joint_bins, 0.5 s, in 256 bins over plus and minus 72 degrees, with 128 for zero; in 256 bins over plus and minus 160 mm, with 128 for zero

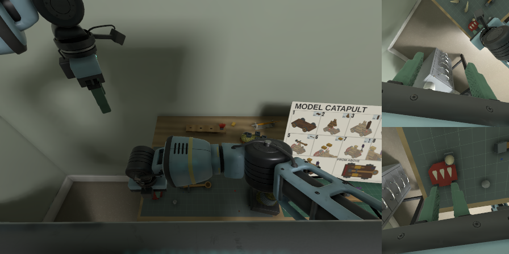R joints 69 -9 -96 76 -116 82 87, 326 129 42, 0 0 -100, 1 -100 0, 21. L joints 122 43 -103 100 108 -92 -7, 443 226 372, -1 1 -100, -88 -47 0, 72. Torso joints 519. Base. Camera 89 0 643, 68 0 -73, -1 -100 0

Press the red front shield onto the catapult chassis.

128 128 128 128 128 128 128 152 128 128 128 128 128 128 128 166 128 128 128 128
